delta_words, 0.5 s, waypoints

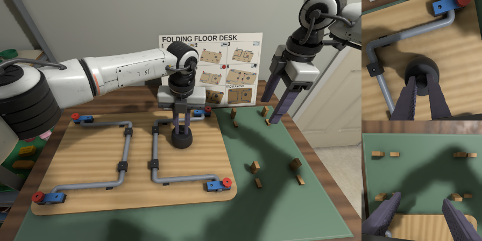R 269 360 374, 0 100 0, -6 -1 -100, 80. L 3 455 369, 0 100 0, 100 0 -6, 20. Base. Camera 543, 0 74 67, 100 0 0

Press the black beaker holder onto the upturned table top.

R tipaway 0 L down 12 tipaway 0 close 10 B500500500
